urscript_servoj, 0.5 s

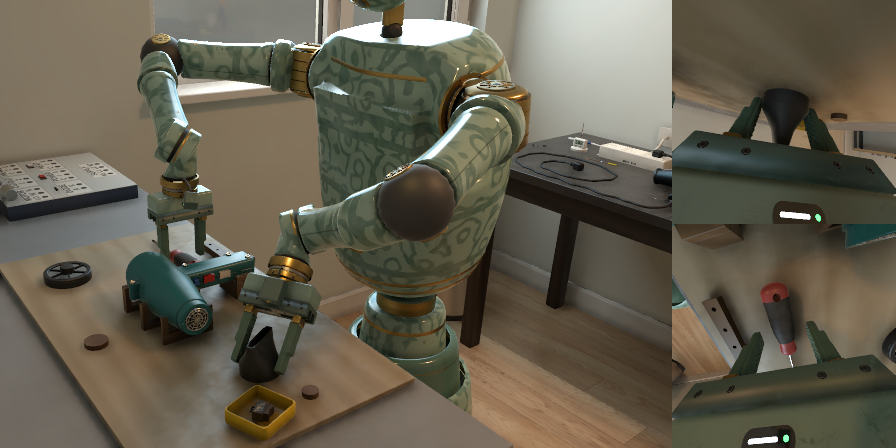R joints 106 43 -118 119 -121 79 -37, 419 -188 44, 1 0 -100, 100 2 1, 60. L joints 94 29 -121 121 74 -121 -2, 478 190 32, 61 38 -69, -52 85 0, 60. Torso joints 276. Base. Camera 913 911 586, -57 -73 -37, -80 60 4
servoj([1.8560, 0.7591, -2.0600, 2.0854, -2.1108, 1.3802, -0.6411]) # right
rq_move(115) # right
servoj([1.6402, 0.4975, -2.1071, 2.1134, 1.2994, -2.1084, -0.0426]) # left
rq_move(117) # left
set_torso([0.276])
set_base([0.000, 0.000, 0.0000])

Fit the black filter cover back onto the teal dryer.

servoj([2.0710, 0.5821, -2.1871, 1.9385, -2.1441, 1.4899, -1.0625]) # right
rq_move(4) # right
servoj([1.6995, 0.6315, -1.9239, 2.1081, 1.4387, -1.8563, -0.2078]) # left
rq_move(140) # left
set_torso([0.278])
set_base([0.000, 0.000, 0.0002])
